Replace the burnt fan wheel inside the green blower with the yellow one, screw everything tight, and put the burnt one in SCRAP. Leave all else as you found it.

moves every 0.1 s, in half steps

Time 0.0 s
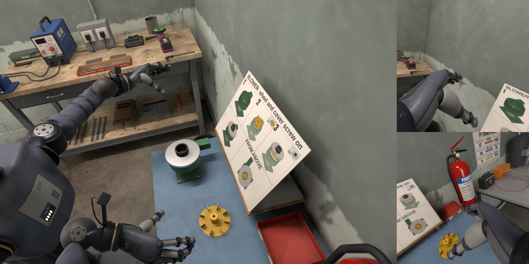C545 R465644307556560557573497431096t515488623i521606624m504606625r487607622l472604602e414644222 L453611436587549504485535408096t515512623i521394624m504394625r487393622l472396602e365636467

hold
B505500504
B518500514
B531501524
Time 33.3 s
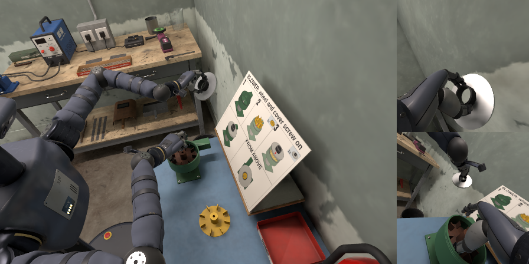C545 R457667396523590538546456577083t517498624i524597626m506596625r490540566l479539559e453629279 L485646475559571539463566435046t516484624i524423625m506423625r490457556l478458551e372620470

R522498469t499502500i500498500m500497500
R511480484t498510500i500489500m500488500e498478482
R503458495499500502500t498511500m500488500e497460498
R502450501493512510500t498511500i500490500m500488500e495444518
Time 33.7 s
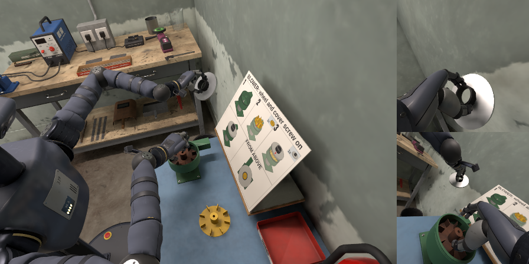C545 R460662392522590537548457577063t515508625i523587626m506585625r490540566l479539559e453625275 L485646475559571539463566435046t516484624i524423625m506423625r490457556l478458551e372620470

R502460504485526521500t500510500i500490500m500488500e493438539
R504476505477538530500t500510500i500489500m500489500
R508494503473544532500t500508500i500490500m500495500
R508504503472542527500t500502500m500497500
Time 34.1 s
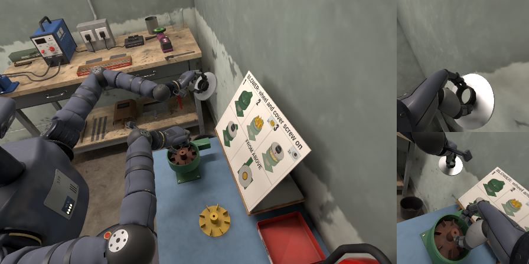C545 R461658392509598516574482565040t515519625i523575626m506575625r490540566l479539559e451613285 L485646475559571539463566435046t516484624i524423625m506423625r490457556l478458551e372620470

R507506500474538521500t500499500i500499500
R503504499480530515500t500504499i500497499m500496499
R503502499485522511500t500502500i500500499m501500500
R503500499491512506500
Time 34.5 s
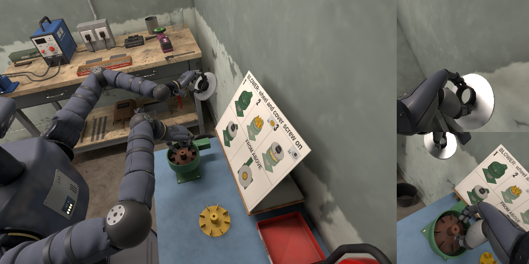C545 R462659391500600501587499550037t515521624i523573625m506572625r490540566l479539559e449610296 L485646475559571539463566435046t516484624i524423625m506423625r490457556l478458551e372620470

R500500500496506502500i500501500m500501500
hold
hold
R501500498 Lt501477495i498510499
hold
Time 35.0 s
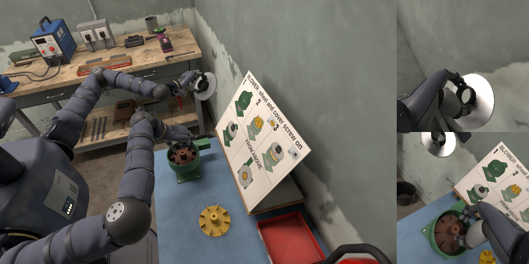C545 R462660391500600500588500548038t515520625i523573625m506573625r490540566l479539559e448610298 L485646475559571539463566435046t516484624i524423625m506423625r490457556l478458551e372620470

hold
hold
R500510500
R499524497
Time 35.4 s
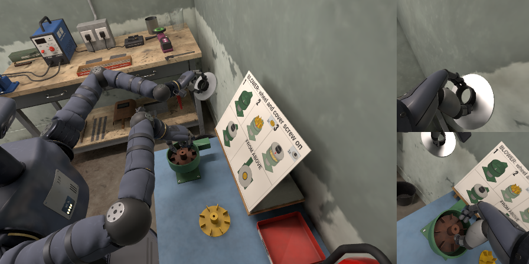C545 R462660391500600500588500548038t515520625i523573625m506573625r490540566l479539559e448610298 L485646475559571539463566435046t516484624i523423625m506423625r490457556l478458551e372620470

R499532497e502508501
R501532498t500504500i500497501m500497501
R500526500t500505499i500499500m500499500
R497522501t501510498i500497499m500497499r500500498l500500498
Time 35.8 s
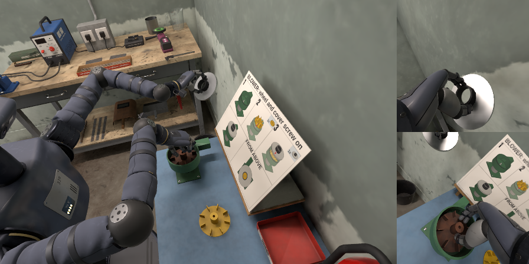C545 R462667391500600500588500548033t515523625i523572626m506571625r490540566l479539559e449612298 L485646475559571539463566435046t516484624i523423625m506423625r490457556l478458551e372620470

R498512499t500507500i500493500m500493500r500500501l501500500
Rt500501500i500496500m500497500r500500501l500500501
Rt500503500i500499500r500501500l501500500
Rt501509497i500499499m500498498r500500497l500500497
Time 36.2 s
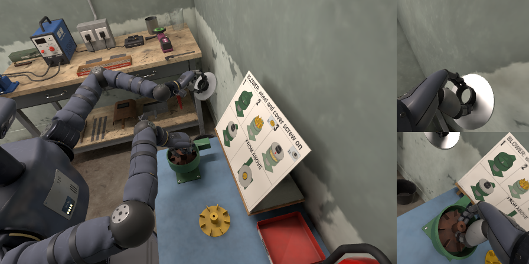C545 R462668391500600500587500548024t515527624i523567625m506567625r490540566l479539560e449613298 L485646475559571539463566435046t516484624i523423625m506423625r490457556l478458551e372620470

Rt501513496i499496499m500496498l501500497
Rr500500497l501500497
Rt501514496i499494499m500495499r500500497l501500498
R502498501500492500500l500500498
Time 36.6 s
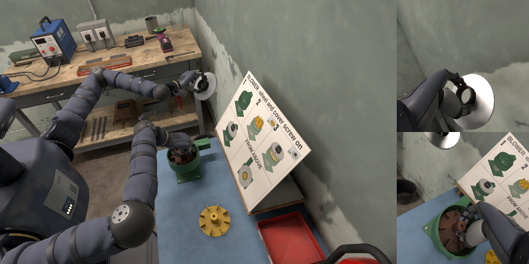C545 R462669391500600500587500548020t515530623i523566625m506565624r490540562l479539556e449613298 L485646475559571539463566435046t516484624i523423625m506423625r490457556l478458551e372620470

R502498501500456500500i500493498m500495499r500500497l500500498
R502500501500418500500t501515496l500500498e512514448
R500498500500406500500r500501497l500501498
R500498500500410500500i499494499l500501498
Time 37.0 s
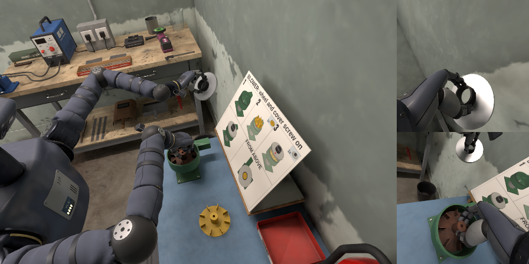C545 R462669391500600499556501583019t516531623i524566625m506564624r490540559l479540553e451616290 L485646475559571539463566435046t516484624i523423625m506423625r490457556l478458551e372620470

R502500501502414501500r500501498
R500500500502414501500
R500500500502414501500i499493498m500495498r500501499l500501499
R499500502500412500500
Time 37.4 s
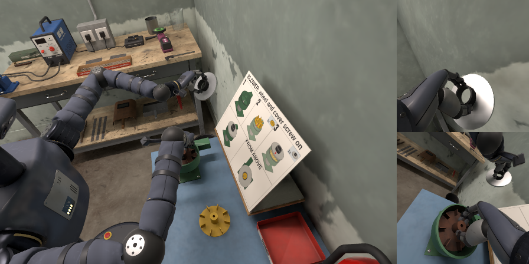C545 R462668391499600500496500600019t515531624i523566625m506564624r490541557l478541552e453628289 L485646475559571539463566435046t516484624i523423625m506423625r490457556l478458551e372620470

R499500502501404498500
R500500500501398498500r499501499
R497494501500426500500
R497488501500466500500e490484535 Le500498500
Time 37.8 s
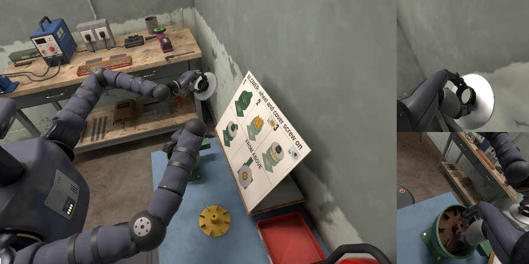C545 R462668391499600500437499578019t515531624i523566625m506564624r490542556l478541551e450633303 L485647475559571539463566435046t516484624i523423625m506423625r490457556l478458551e372620470

R498474499e498468510
R498462499e497460501 Lt500477495
R498456499e498454503
R498452499e496452502
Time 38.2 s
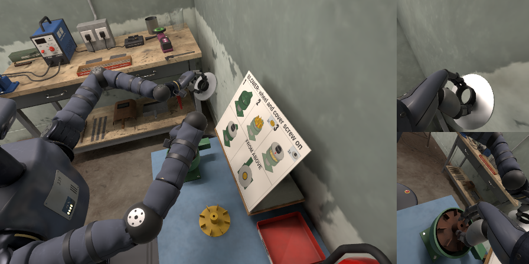C545 R462663391500600501434499575019t515531624i523566625m506564624r490542556l478542551e449626304 L485647475559571539463566435046t515484624i523423625m506423625r490457556l478458551e372620470

R500460500e494460501
R501478498e496482499
R501488498
hold
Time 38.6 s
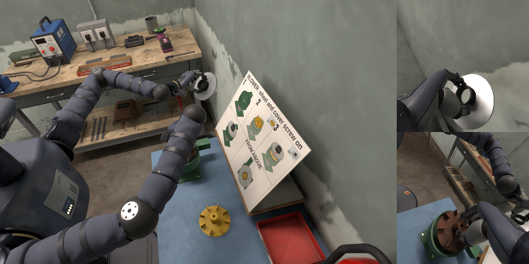C545 R462656391500600500434500575019t515531624i523566625m506564624r490542556l478542551e449621305 L485646475559571539463566435046t515484624i523423625m506423625r490457556l478458551e372620470

hold
R513500478500512500500
R528500453500526500500
R546498427501542498500
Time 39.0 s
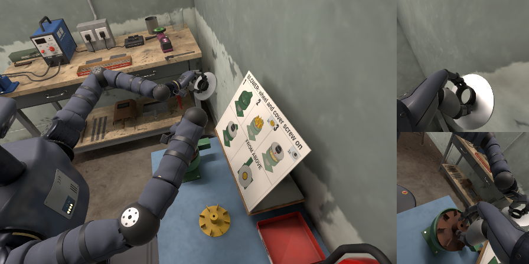C545 R465656387500600500441500581019t515531624i523566625m506564624r490542556l478542551e450621298 L485647476559571538463566435046t515484624i523423625m506423625r490457556l478458551e372620470

R556498410506552495500e516492372
R557498401520554482500e504494337
R552498400534552468500e486502317
R547500404545550456500
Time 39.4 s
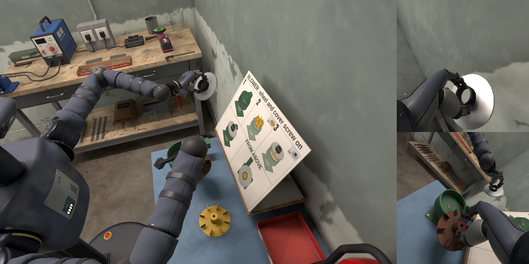C545 R478656368514598512476492597019t515531624i523566625m506564624r490542556l478542551e452620266 L485647475559571538463566435046t515484624i523423625m506423625r490457556l478458551e372620470

R543500410550548449500
R535500422545540453500t502514496r500501500e446506370
R528500435537532465500e455522408
R527500443531528473500e464574429
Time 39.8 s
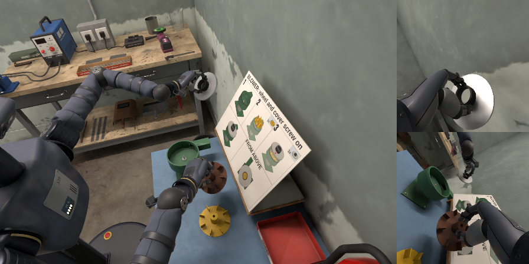C545 R488656351550581531499465594019t515531624i523566625m506564624r490543556l478542551e442623238 L485646475559571539463566435046t515484624i523423625m506423625r490457556l478458551e372620470

R537502436528532481500e465608442 Le500498500
R555500414527544492500e459594450
R566498398525552503500
R569496394524554507500
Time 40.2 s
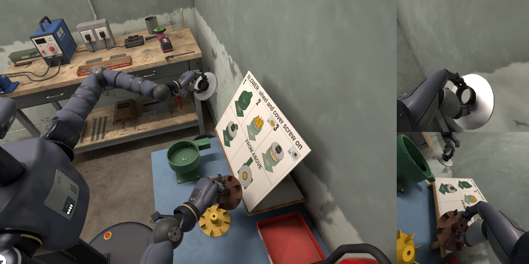C545 R499656334564571529523447582019t516531624i523566625m506564624r490543556l478542551e434642226 L485646475559571539463566435046t515484624i523423625m506423625r490457556l478458551e372619470

R570498395524554512500 Lt502477495m500512496
R575500399520554521500
R582500403515552535500
R588502415510552556500
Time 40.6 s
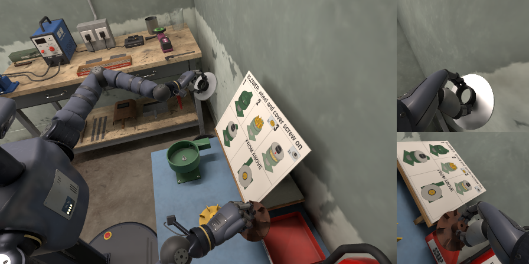C545 R515656312560578514560444557019t516531624i523566625m506564624r490543556l478542551e430646223 L485646475559571539463566435046t515484624i523423625m506423625r490457556l478458551e372619470

R587504438504544568500
R579510470499532565500
R572516491496522555500
R568520504496518548500
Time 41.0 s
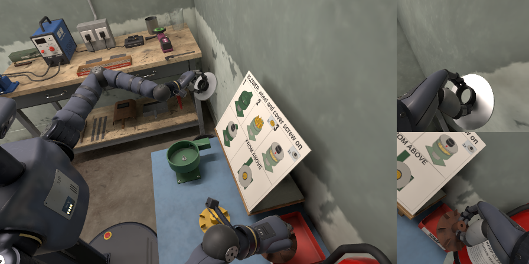C545 R531660303521598503590479537019t516531624i523566625m506564624r490543556l478542551e442638238 L485647475559571539463566435046t515484624i523423625m506423625r490457556l478458551e372619470

R567524520497510537500
R565532536496504524500
R555538540495500514500
R537540531
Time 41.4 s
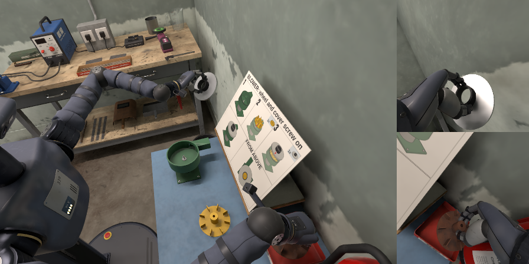C545 R544667308500600501595500533019t516531624i523566625m506564624r490543556l478542551e452634262 L485647475559571539463566435046t515484624i523423625m506423625r490457556l478458551e372619470

R522534518
R508522506
R502508501
hold
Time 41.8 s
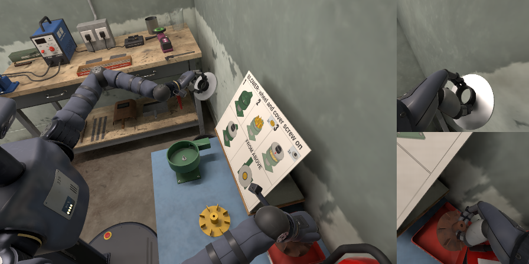C545 R546672310500600500594500533019t516531624i523566625m506564624r490543556l478542551e453636267 L485646475559571539463566435046t515484624i523423625m506423625r490457556l478458551e372619470

hold
R499498502
hold
R497506501
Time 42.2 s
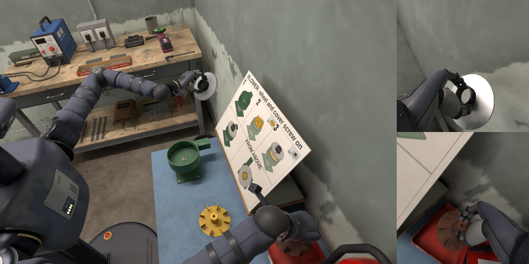C545 R546672311500600500594500533019t516531624i523566625m506564624r490543556l478542551e453636267 L485646475559571539463566435046t515484624i523423625m506423625r490457556l478458551e372619470

R493524503e498508489
R492540502
R493544500
R496542499
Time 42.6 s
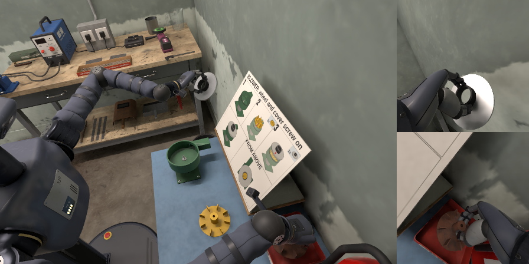C545 R545680311500600500594500533019t516531624i523566625m506564624r490543556l478542551e452639265 L485646475559571539463566435046t515484624i523423625m506423625r490457556l478458551e372620470

R498534499
R500520500t501507498i500496499m500497499
Rt500501500i500499500m500499500
Rt500499500i500501500m500501500
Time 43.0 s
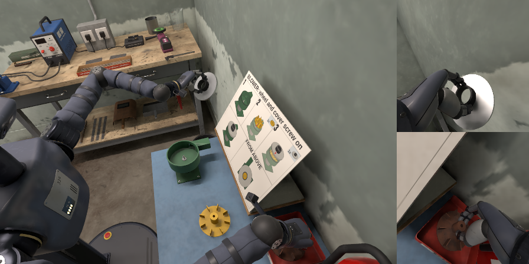C545 R545685311500600500594500533021t516530624i524567625m506565624r490543556l478542551e452642265 L485646475559571539463566435046t515484624i523423625m506423625r490457556l478458551e372620470

Rt500498500i500503500m500503500
Rt500497500i500504500m500504500
Rt500493500i500506500m500507500r500499502l500499501
Rt500493500i500503500r500498503
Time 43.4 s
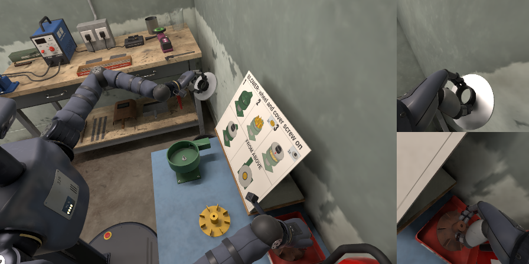C545 R545685311500600500594500533032t516525624i524572625m506571624r490542557l478541552e452642265 L485646475559571539463566435046t515484624i523423625m506423625r490457556l478458551e372620470

Ri500502500m500504501r500497504l501498505
Rr500499506l501499504
R498492499t500498500
R498476499r500500504l500500502
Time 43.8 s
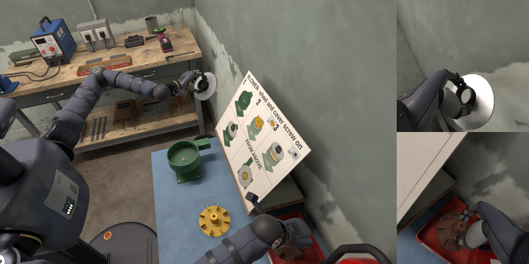C545 R545684311500600500594500533037t515521624i524573625m506573625r490541563l479540556e452641265 L485646475559571539463566435046t515484624i523423625m506423625r490457556l478458551e372620470

R494454498501496498500
R481430496502490494500r500500502l500500502
R466428493501484484500
R454448490503480468500r500500501l500500502e467502397
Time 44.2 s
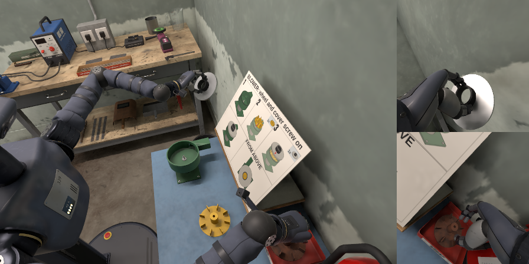C545 R541670310509600501591491541038t515520624i524573625m506573625r490540566l478539558e450638257 L485647475559571538463566435046t515484624i523423625m506423625r490457556l478458551e372620470

R448470488502478458500e454516388
R445478488503476453500l501500501e447528397
R434478493501470440500
R420480500497462427500
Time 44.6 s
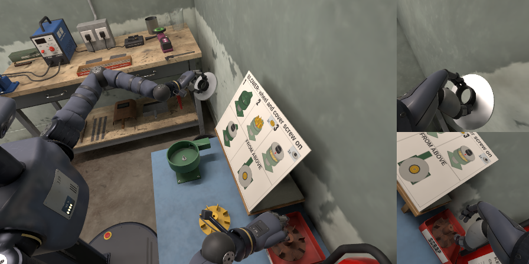C545 R529664308548588507570457557038t515520624i524573625m506573625r490540566l479539559e439643234 L485647475559571538463566435046t515484624i523423625m506423625r490457556l478458551e372619470

R400488518489452439500
R394498536479448461500
R417506542476456496500
R447510538476466527500
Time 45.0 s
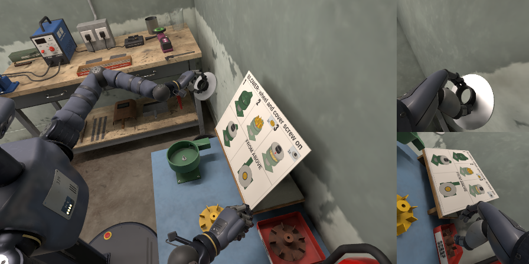C545 R512663314562577515539453579038t515520624i524573625m506573625r490540566l479539559e429644221 L485646475559571539463566435046t515484624i523423625m506423625r490457556l478458551e372619470

R462508534478472543500
R461512539474470555500e546464546
R455516544470464567500e562476575
R444518556473456564500
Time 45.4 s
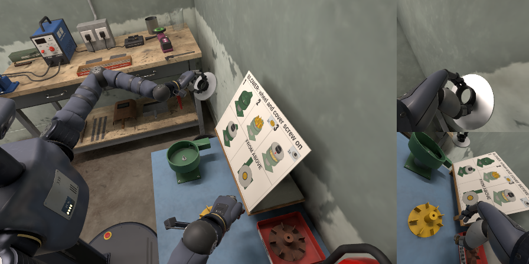C545 R500668323520598506529488595038t515520624i524573625m506573625r490540566l479539559e438635231 L485646475559571539463567435046t515484624i523423625m506423625r490457556l478458551e372620470

R436522560479454551500
R446530550487462532500
R466538528495478514500
R484532509498490503500
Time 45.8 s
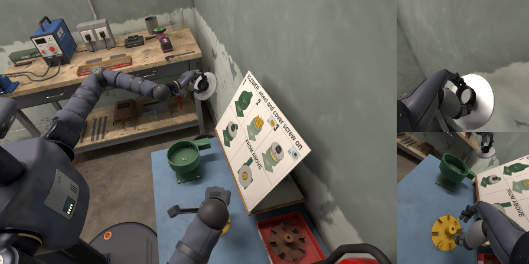C545 R489675332500600500507500600038t515520624i524573625m506573625r490540566l479539559e445637244 L485646475559571539463566435046t515484624i523423625m506423625r490457556l478458551e372620470

R494516501
R500504500
hold
R500500500
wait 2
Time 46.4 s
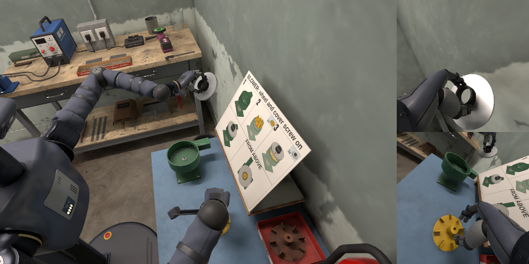C545 R489676332500600500506500600038t515520624i524573625m506573625r490540566l479539559e446638244 L485646475559571539463566435046t515484624i523423625m506423625r490457556l478458551e372620470

R500508500 Lt502477495m500511497
R500522500
R500534500
R500538500m500499500
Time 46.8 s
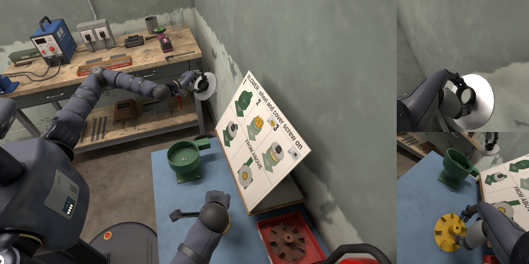C545 R489680332500600500506500600038t515520624i524573625m506573625r490540566l479539559e445640244 L485646475559571539463566435046t516484624i523423625m506423625r490457556l478458551e372620470

R498536499t500501500
R498530499t500506499i500497499m500497499r500500499l500500499
R498518499t500503500i500496500m500496500r500500501l500499500
R500508500t499503500m500495500r500500501
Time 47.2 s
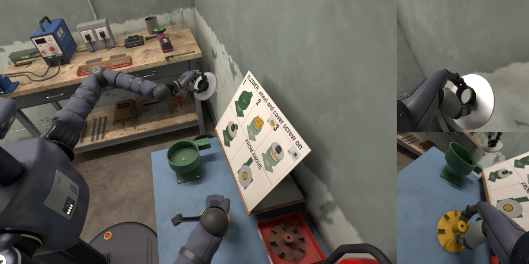C545 R489686332500600500506500600031t516524624i524570625m506570625r490540566l479539559e445643244 L485646475559571539463566435046t516484624i523423625m506423625r490457556l478458551e372620470

Rt499502501i500497501r500500501l500500501
Ri500496500m500495500
Rt500503500i500495500m500495500r500500499
Rt500505500i500495500m500495500
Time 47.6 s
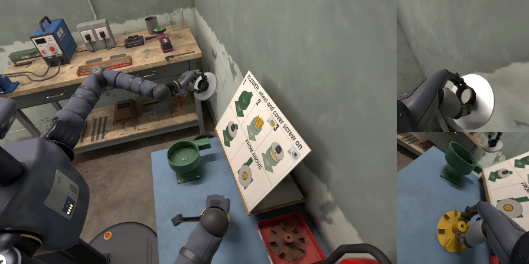C545 R489686332500600500506500600024t515526624i524566625m506564625r490540566l479539560e445643244 L485646475559571539463566435046t516484624i523423625m506423625r490457556l478458551e372620470

Ri500495500m500498500
Rt500501500i500499500
Rt501507498i499497499m500496498r500500499l500500499
Rt501513496i499494498m500493497r500500497l501500497
Rt502517495i499492497m499492496
Ri499492497m499492497r500500497l501501497
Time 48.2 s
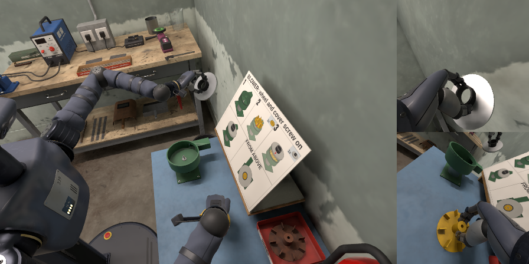C545 R489686332500600500506500600019t515529624i524564625m506563625r490540564l479539557e445643244 L485646475559571539463566435046t516484624i523423625m506423625r490457556l478458551e372620470

R500496500i499491497m499491497r500500497l501500498
R500490500l500500498
R500480500m500493498r500500497l500500498e501482498
R498470499e501482498
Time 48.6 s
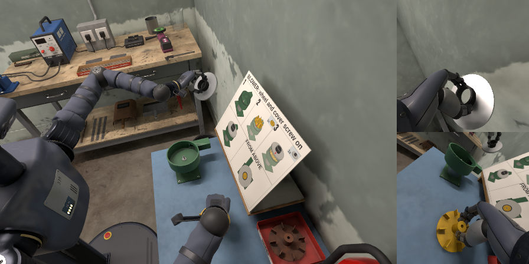C545 R489685332500600500506500600019t515529624i524564625m506561625r490540560l479540555e445641244 L485646475559571539463566435046t516484624i523423625m506423625r490457556l478458551e372620470

R498464499t501516495i498491498m500493497r500501497l500501498e501480498
R499462502e502486501
R500468500e502486501
R500480500r500501498l500501498
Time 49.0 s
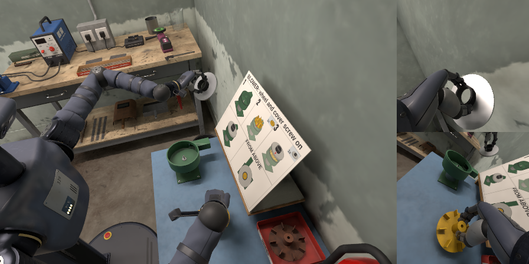C545 R489678332500600500506500600019t515529624i524564626m506562625r490541558l479541553e445638244 L485646475559571539463566435046t516484624i523423625m506423625r490457556l478458551e372619470

R500488500
hold
R498498499r499502499
hold
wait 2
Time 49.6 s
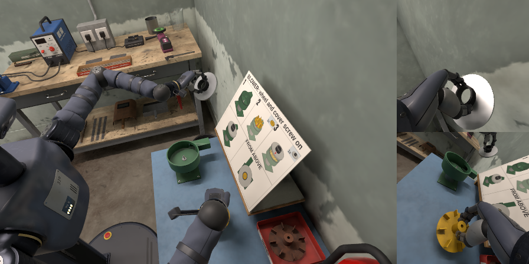C545 R489676332500600500506500600019t515529624i524564626m506562625r490543556l478542551e445637244 L485646475559571539463566435046t516484624i523423625m506423625r490457556l478458551e372619470

R490486518500494500500
R482472536500486500500
R473454559501478498500
R467444575500472500500
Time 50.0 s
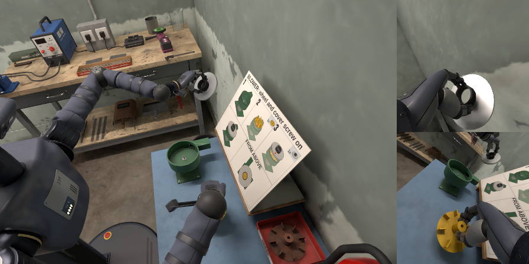C545 R486671339500600500497500600019t515529624i524564626m506561625r490543556l478542551e448636249 L485646475559571539463566435046t516484624i523423625m506423625r490457556l478458551e372619470

R462438586500468500500
R458436592500466500500e523464586
R454444597500464500500e518464593
R454454602500462500500e513474607
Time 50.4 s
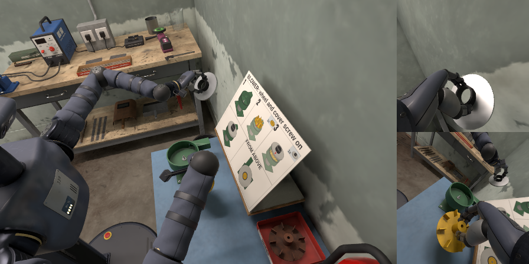C545 R477658358500600500472500596019t515529624i524564626m506561625r490543556l478542551e453629268 L485646475559571539463566435046t516484624i523423625m506423625r490457556l478458551e372619470

R451472605500460500500e506480614
R452484608500460500500
R455492600500464500500
R458498588503468499500e485486602
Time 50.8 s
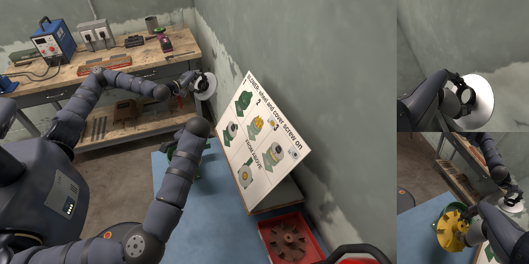C545 R467654380500600499446500584019t515529624i524564626m506561625r490543556l478542551e452626293 L485647475559571539463566435046t516484624i523423625m506423625r490457556l478458551e372620470

R467504565503474499500e483480573 Lt500477495
R478512543501482498500e486482551
R490522522500492500500e491490523
R497528508500498500500e498494506
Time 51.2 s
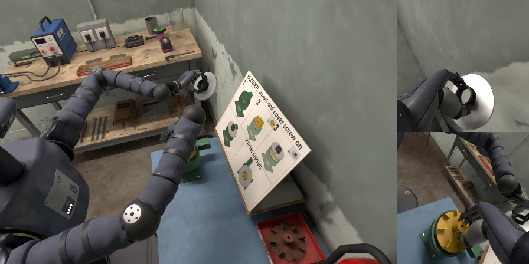C545 R462657391500600500435500576019t515529624i524564626m506561625r490543556l478542551e449623304 L485647475559571539463566435046t515484624i523423625m506423625r490457556l478458551e372619470

R500532500e502500497
R500530500e502504494
R498520499e502504497
R498508499
